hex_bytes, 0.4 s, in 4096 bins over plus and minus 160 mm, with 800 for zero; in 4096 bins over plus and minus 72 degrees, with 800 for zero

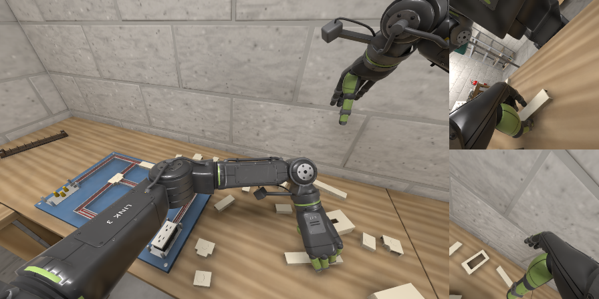R 293 181 412, 0 100 1, 34 0 94, 96, tips 15 -12 123, 21 106 124, 4 106 125, -13 107 122, -28 104 102. L 221 474 185, 30 95 -5, -1 6 100, 16, tips 15 -25 124, 15 -69 126, 6 -43 74, -10 -40 66, -21 -39 60. Base. Camera 493, 0 60 80, 100 0 0

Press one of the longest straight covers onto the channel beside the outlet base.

80080080080080080000080080080080080080080080080080080080080080080080580380F800800800FFF8027CB800802846801800800800800800800800800800800800800
